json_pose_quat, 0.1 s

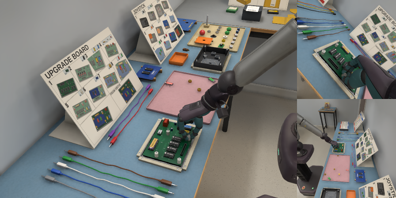R 446 142 29, 0 0 -100, 96 26 0, 2, tips 15 36 124, 24 55 125, 6 51 125, -10 43 56, -22 41 51. Base. Camera 276 859 693, 33 -75 -57, -92 -39 -3
{"arm": {"position": [0.446, 0.142, 0.029], "rotation": [0.001, -0.607, -0.795, 0.001], "gripper": 0.002, "thumb": [0.015, 0.036, 0.124], "index": [0.024, 0.055, 0.125], "middle": [0.006, 0.051, 0.125], "ring": [-0.010, 0.043, 0.056], "little": [-0.022, 0.041, 0.051]}, "base": [0.000, 0.000, 0.000]}

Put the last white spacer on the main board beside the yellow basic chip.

{"arm": {"gripper": 0.000, "thumb": [0.015, 0.039, 0.124], "index": [0.024, 0.054, 0.125], "middle": [0.006, 0.050, 0.125], "little": [-0.021, 0.041, 0.052]}}
